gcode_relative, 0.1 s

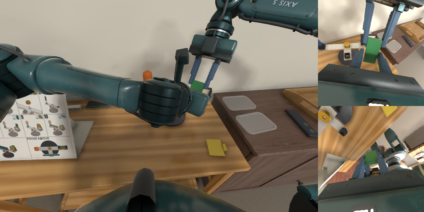R 419 -159 285, -38 32 -87, -64 -76 0, 35. L 397 -140 254, 66 -56 -51, -64 -76 0, 40. Base. Head -6 43. Camera 112 -8 488, 73 -7 -68, -10 -100 0

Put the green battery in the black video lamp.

T1 G91 G1 X0.0 Y0.0 Z0.0 A0.0 B0.0 C0.0 S0.3
T2 G91 G1 X0.0 Y0.0 Z0.0 A0.0 B0.0 C0.0 S56.1
